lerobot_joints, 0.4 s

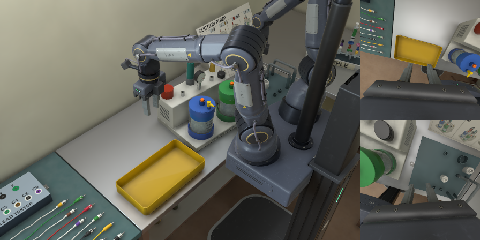R joints -46 22 -56 124 -2 41 -30, 352 -244 192, 0 1 -100, 39 -92 -1, 31. L joints 47 0 30 103 -20 73 -2, 350 377 324, -1 0 -100, 17 -99 0, 39. Torso joints 580. Base. Camera -383 999 1121, 52 -54 -66, -72 -70 0
{"right_j1.pos": -45.7, "right_j2.pos": 21.7, "right_j3.pos": -56.4, "right_j4.pos": 123.7, "right_j5.pos": -2.2, "right_j6.pos": 41.1, "right_j7.pos": -29.8, "right_grip.pos": 28, "left_j1.pos": 47.0, "left_j2.pos": -0.3, "left_j3.pos": 29.9, "left_j4.pos": 102.9, "left_j5.pos": -19.9, "left_j6.pos": 72.5, "left_j7.pos": -2.0, "left_grip.pos": 35, "t1.pos": 579.8, "forward.pos": 0.0, "left.pos": 0.0, "turn_left.pos": 0.0}

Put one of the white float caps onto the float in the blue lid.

{"right_j1.pos": -17.4, "right_j2.pos": 24.9, "right_j3.pos": -46.2, "right_j4.pos": 119.7, "right_j5.pos": -0.4, "right_j6.pos": 33.6, "right_j7.pos": -58.8, "right_grip.pos": 28, "left_j1.pos": 47.0, "left_j2.pos": -0.3, "left_j3.pos": 29.9, "left_j4.pos": 102.9, "left_j5.pos": -20.0, "left_j6.pos": 72.6, "left_j7.pos": -1.9, "left_grip.pos": 35, "t1.pos": 579.8, "forward.pos": -0.1, "left.pos": 0.0, "turn_left.pos": 0.0}
